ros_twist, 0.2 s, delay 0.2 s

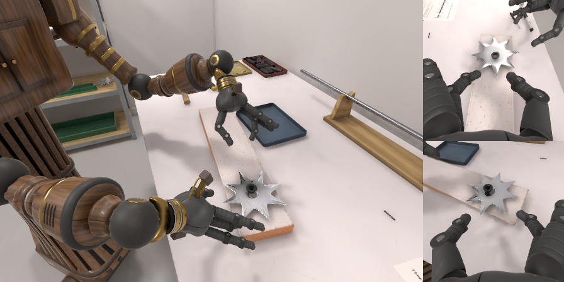R 741 -4 107, 34 75 -57, 92 -40 2, 85, tips 0 -53 145, 23 102 130, 0 51 147, -23 102 130. L 712 197 156, 49 -57 -65, -79 -61 -6, 46, tips 0 33 145, 23 -100 132, 0 -31 146, -23 -102 129. Camera 873 -316 571, -35 70 -62, 91 42 -4

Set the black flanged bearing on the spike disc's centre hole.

right_twist: {linear: {x: -0.029, y: -0.080, z: 0.045}, angular: {x: 0.00, y: 0.00, z: 0.00}}
right_gripper: {position: 0.086}
right_thumb: {thumb_x: 0.000, thumb_y: 0.000, thumb_z: 0.000}
right_index: {index_x: 0.000, index_y: 0.000, index_z: 0.000}
right_middle: {middle_x: 0.000, middle_y: 0.000, middle_z: 0.000}
right_ring: {ring_x: 0.000, ring_y: 0.000, ring_z: 0.000}
left_twist: {linear: {x: 0.003, y: -0.002, z: -0.001}, angular: {x: 0.00, y: 0.00, z: 0.00}}
left_gripper: {position: 0.047}
left_thumb: {thumb_x: 0.000, thumb_y: 0.000, thumb_z: 0.000}
left_index: {index_x: 0.000, index_y: 0.000, index_z: 0.000}
left_middle: {middle_x: 0.000, middle_y: 0.000, middle_z: 0.000}
left_ring: {ring_x: 0.000, ring_y: 0.000, ring_z: 0.000}
